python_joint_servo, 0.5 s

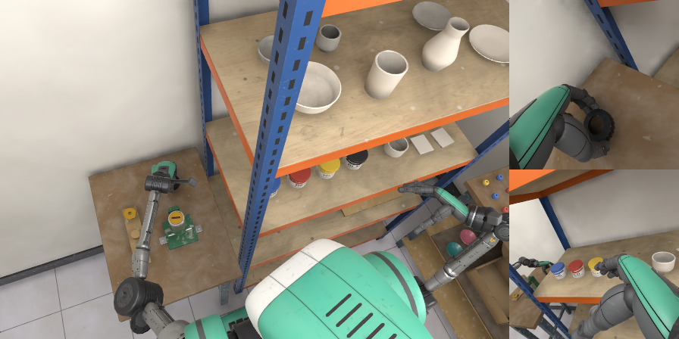R joints -3 29 85 125 -67 115 -149, 210 -406 1136, 18 81 -56, 98 -14 12, 96, tips 15 -12 123, 21 106 124, 4 106 125, -13 107 122, -28 104 102. L joints 56 27 -50 67 45 -55 10, 657 163 820, 0 0 -100, -95 31 0, 51, tips 15 -14 124, 24 -80 125, 6 -81 125, -10 -41 58, -22 -41 52. Torso joints 264. Camera 29 196 2058, 41 -24 -88, -36 -93 8
right.servo_j([-0.054, 0.512, 1.490, 2.184, -1.169, 2.006, -2.598])
right.gripper.move(0.096)
right.move_thumb(0.015, -0.012, 0.123)
right.move_index(0.021, 0.106, 0.124)
right.move_middle(0.004, 0.106, 0.125)
right.move_ring(-0.013, 0.107, 0.122)
right.move_little(-0.028, 0.104, 0.102)
left.servo_j([0.976, 0.478, -0.868, 1.172, 0.783, -0.962, 0.180])
left.gripper.move(0.051)
left.move_thumb(0.015, -0.014, 0.124)
left.move_index(0.024, -0.080, 0.125)
left.move_middle(0.006, -0.081, 0.125)
left.move_ring(-0.010, -0.041, 0.058)
left.move_little(-0.022, -0.041, 0.052)
torso.move(0.264)

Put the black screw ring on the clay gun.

left.servo_j([0.968, 0.563, -0.857, 1.424, 0.587, -1.185, 0.623])
left.gripper.move(0.037)
left.move_thumb(0.016, -0.032, 0.122)
left.move_index(0.023, -0.071, 0.124)
left.move_middle(0.006, -0.071, 0.123)
left.move_ring(-0.011, -0.043, 0.056)
left.move_little(-0.022, -0.042, 0.051)
